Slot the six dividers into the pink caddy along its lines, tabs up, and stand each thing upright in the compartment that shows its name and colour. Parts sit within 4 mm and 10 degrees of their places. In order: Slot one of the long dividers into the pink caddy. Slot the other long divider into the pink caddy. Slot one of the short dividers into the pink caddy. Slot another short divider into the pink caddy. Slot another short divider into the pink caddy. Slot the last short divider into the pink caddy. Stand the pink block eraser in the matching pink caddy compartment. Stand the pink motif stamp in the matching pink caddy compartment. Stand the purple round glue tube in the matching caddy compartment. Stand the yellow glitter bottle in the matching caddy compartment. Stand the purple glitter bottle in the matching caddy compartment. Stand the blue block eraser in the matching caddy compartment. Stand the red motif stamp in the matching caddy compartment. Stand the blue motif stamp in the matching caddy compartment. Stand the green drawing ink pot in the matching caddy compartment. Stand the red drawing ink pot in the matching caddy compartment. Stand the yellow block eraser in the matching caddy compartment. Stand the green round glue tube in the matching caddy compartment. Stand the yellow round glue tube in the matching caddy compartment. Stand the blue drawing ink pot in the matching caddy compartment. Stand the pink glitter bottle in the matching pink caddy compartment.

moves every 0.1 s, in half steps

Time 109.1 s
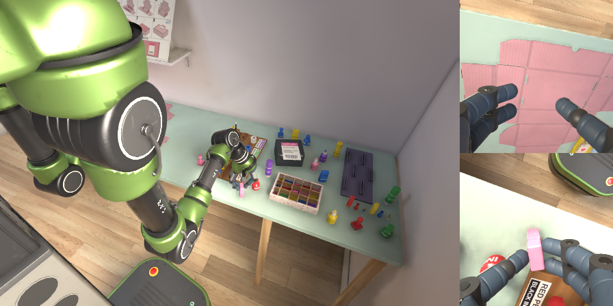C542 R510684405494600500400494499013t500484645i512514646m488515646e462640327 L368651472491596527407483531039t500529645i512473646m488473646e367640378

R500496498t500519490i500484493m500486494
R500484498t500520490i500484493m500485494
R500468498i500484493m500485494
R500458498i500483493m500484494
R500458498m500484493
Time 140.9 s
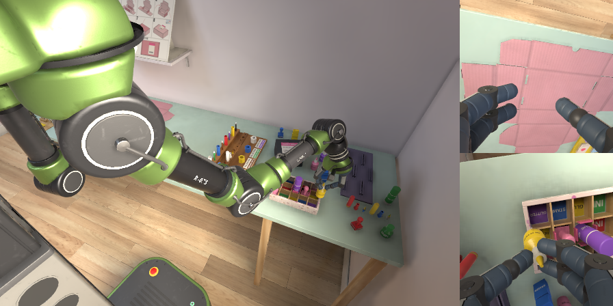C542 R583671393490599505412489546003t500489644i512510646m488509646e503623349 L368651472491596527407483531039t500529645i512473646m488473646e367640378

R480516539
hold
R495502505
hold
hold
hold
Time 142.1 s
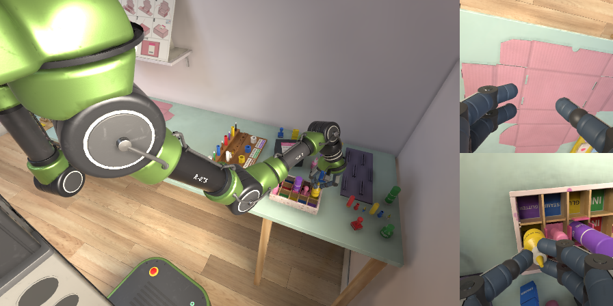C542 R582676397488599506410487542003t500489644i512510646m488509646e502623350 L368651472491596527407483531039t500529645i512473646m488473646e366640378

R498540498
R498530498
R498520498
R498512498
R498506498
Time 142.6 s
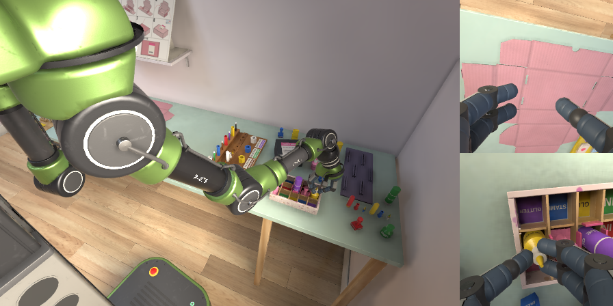C542 R582683397488599506410487542003t500489644i512510646m488509646e502623350 L368651472491596527407483531039t500529645i512473646m488473646e366640378

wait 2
R500500498i500494498m500494498
Rt500504498i500496498m500496498
Rt500501500i500499500m500499500
Rt500499500i500501500m500501500
Rt500498500i500502500m500503500
Rt500497500i500503500m500504500
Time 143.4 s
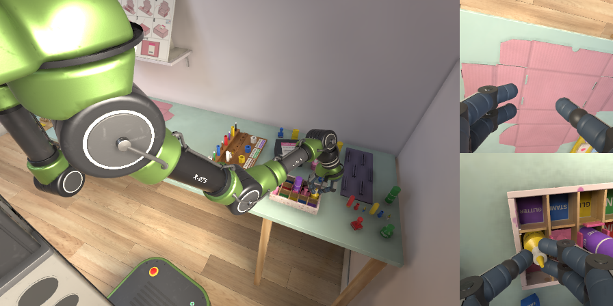C542 R582683397488599506410487542006t500488644i512511646m488511646e502623350 L368651472491596527407483531039t500529645i512473646m488473646e366640378

Rt500496500i500504500
Rt500498500m500503500
Ri500503500m500502500
Rt500499500m500502500
Rt500498501m500502500
Ri500501500
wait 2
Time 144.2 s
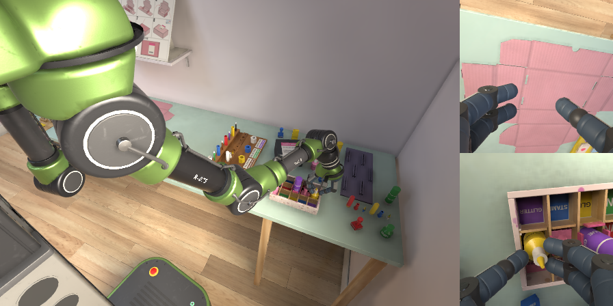C542 R582683397488599506410487542015t500483645i512516646m488516646e502623350 L368651472491596527407483531039t500529645i512473646m488473646e366640378

R498476498t500499500
R499452496t500497500i500503500m500502500
R501426485500502500500
R503414467500506500500
R509414430500512498500
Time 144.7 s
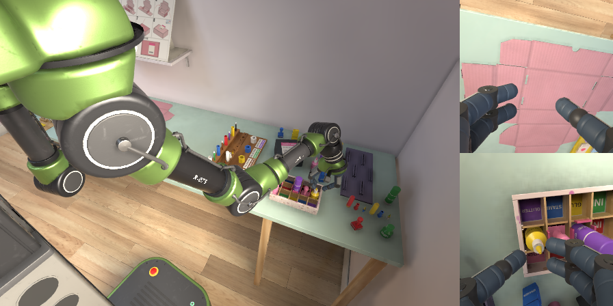C542 R582673395489599506411487543020t500481645i512518646m488518646e502623349 L368651472491596527407483531039t500529645i512473646m488473646e366640378

R513426396498520498500
R517446369498524498500
R519464356498528500500
R519478350500530500500
R519486350498530500500
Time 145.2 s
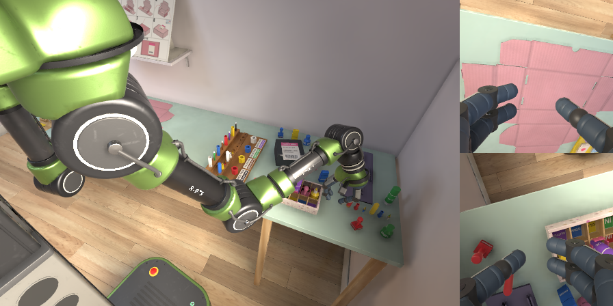C542 R586662370491599507419488558021t500480645i512519646m488518646e502627339 L368651472491596527407483531039t500529645i512473646m488473646e366640378

R519488350498530498500
R521488350498530498500
R521486348498532498500
R519488348498532498500
R519488348498532498500
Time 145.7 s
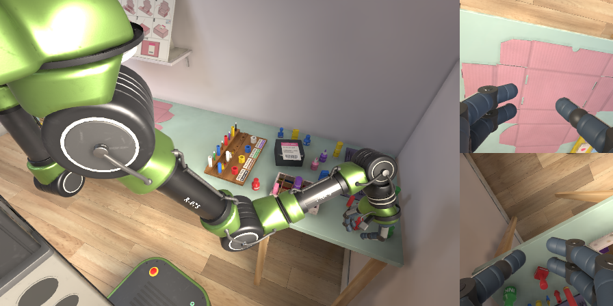C542 R591660338493599508434489574021t500480645i512519646m488518646e502629328 L368651472491596527407483531039t500529645i512473646m488473646e366640378

R519490348498532498500
R521494350498532498500
R520504354498530498500
R516522380498524498500
R510536409498518500500
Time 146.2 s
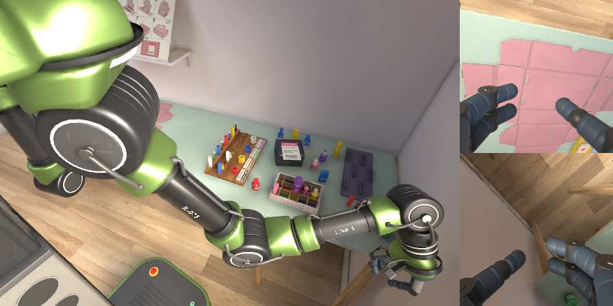C542 R595660308496600509452490587021t500480645i512519646m488518646e506627318 L368651472491596527407483531039t500529645i512473646m488473646e367640378

R505532448
hold
hold
hold
hold
hold
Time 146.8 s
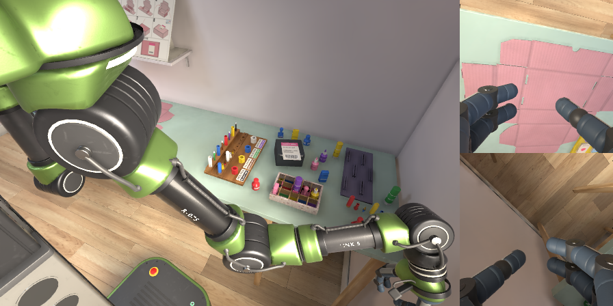C542 R596665301496600508456491589021t500480645i512519646m488518646e506627316 L368651472491596527407483531039t500529645i512473646m488473646e367640378

hold
B505501504
B514503511
B524505519
B534507527
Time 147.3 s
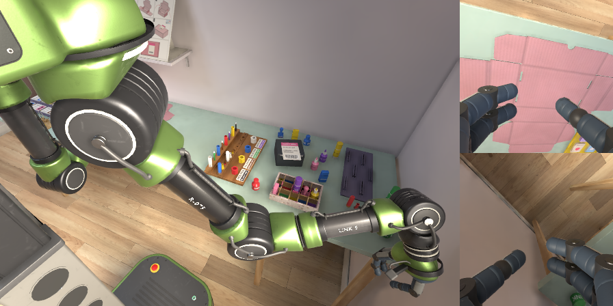C542 R600665315496600509452490587021t500480645i512519646m488518646e509627324 L365651476490596527405483527039t500529645i512473646m488473646e367640382

B542509533
B549511539
B553513543
B556514546
B558514547
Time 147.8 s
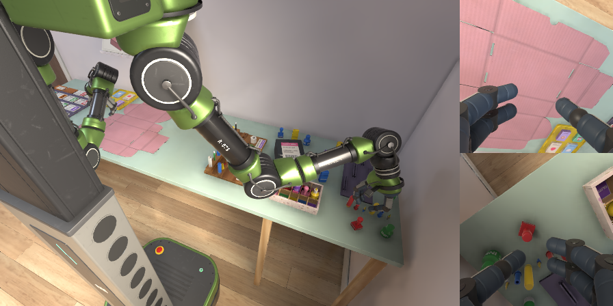C542 R610665374494600507439491579021t500480645i512519646m488518646e518627366 L353651497486596525402483512039t500529645i512473646m488473646e370640402

B558514547
B557514546
B553513543
B548511539
B542509534
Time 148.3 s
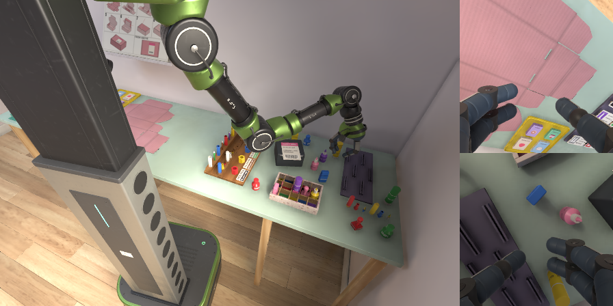C542 R610665436493600506427491568021t500480645i512519646m488518646e521627413 L337651515482596522402483496039t500529645i512473646m488473646e369640424

B534507528
B525506520
B515504512
hold
hold
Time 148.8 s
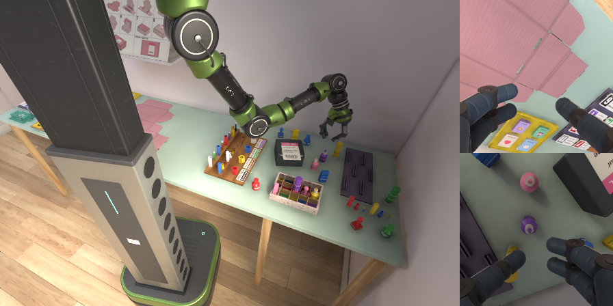C542 R608665455493600506424491564021t500480645i512519646m488518646e520627432 L330651520481596521402483491039t500529645i512473646m488473646e367640433

hold
hold
hold
hold
hold
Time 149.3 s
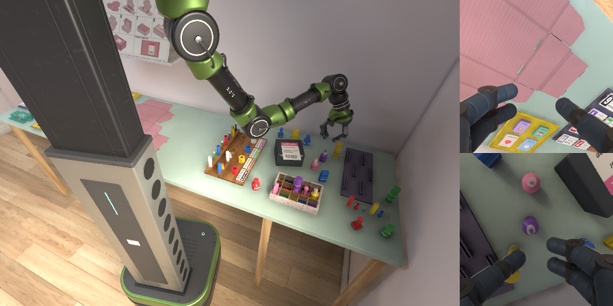C542 R608665455493600506424491564021t500480645i512519646m488518646e520627432 L331651520481596521402483491039t500529645i512473646m488473646e367640433

hold
hold
hold
hold
hold
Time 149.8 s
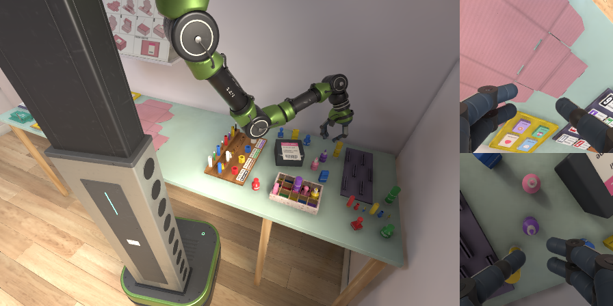C542 R608665455493600506424491564021t500480645i512519646m488518646e520627432 L331651520481596521402483491039t500529645i512473646m488473646e367640433

R498512490500502500500
R498532482
R498558480500504498500
R499572486
R498558492
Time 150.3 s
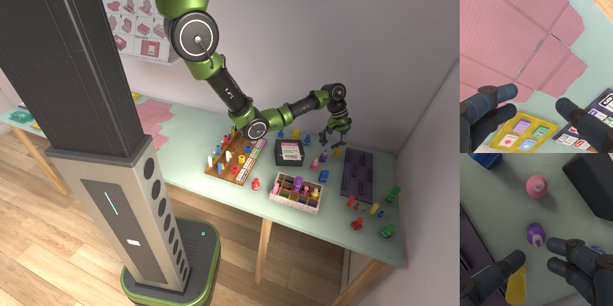C542 R608674452493600506425491565021t500480645i512519646m488518646e518628431 L331651520481596521402483491039t500529645i512473646m488473646e367640433

hold
hold
hold
hold
hold
R499512504
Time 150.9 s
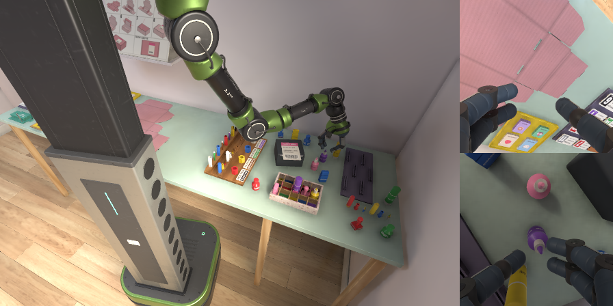C542 R608677452494600506425491565021t500480645i512519646m488518646e518629430 L331651520481596521402483491039t500529645i512473646m488473646e367640433

R500528508500498500500
R498540509
R499540504
R498528500
R498512498502500500500
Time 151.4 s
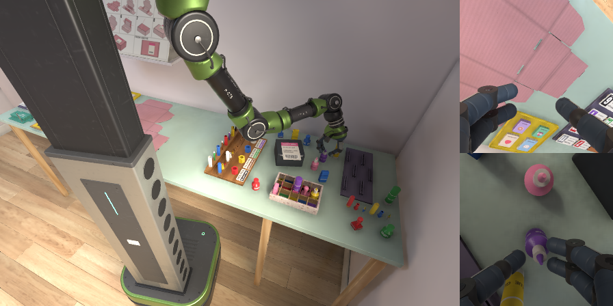C542 R608684453493600506424491565021t500480645i512519646m488518646e518628431 L331651520481596521402483491039t500529645i512473646m488473646e367640433

hold
Rt500504500i500497500m500496500
R498498498i500496500
Rt500504500i500496500m500496500
Rt500504500i500496500m500496500
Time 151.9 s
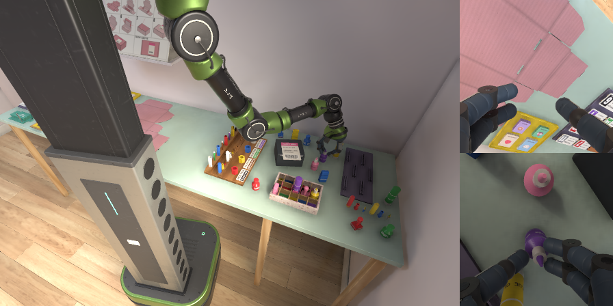C542 R608685453493600506424491565013t500484645i512515646m488514646e518629431 L331651520481596521402483491039t500529645i512473646m488473646e367640433

Rt500504500i500496500m500496500
Rt500501500i500499500m500499500
Rt500507497i500495498m500495498
Rt500502500i500498500m500499500
Rt500505498i500496499m500496499
